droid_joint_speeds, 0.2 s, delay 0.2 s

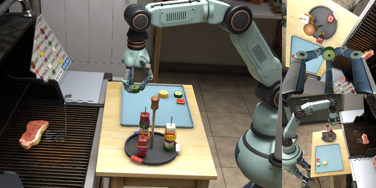R joints -38 25 64 -6 87 22, 444 319 1189, 0 -4 -100, 96 27 -1, 33, tips 0 -24 147, 23 13 146, -21 12 146. Torso joints 281. Base. Camera 18 1499 1832, 28 -83 -47, -94 -35 6

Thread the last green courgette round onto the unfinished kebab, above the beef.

[-0.29, -0.07, 0.33, -0.02, -0.21, 0.32, 0.87, 0.000, 0.000, 0.000, 0.000, 0.000, 0.000, 0.000, 0.000, 0.000, 0.000, 0.000, 0.000, 0.00]
